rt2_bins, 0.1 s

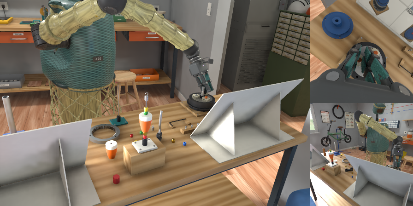R 663 385 99, 53 14 -83, 25 -97 0, 13. Camera 1502 -578 613, -72 54 -44, 58 81 5

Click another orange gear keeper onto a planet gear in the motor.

0 128 128 130 128 128 128 240
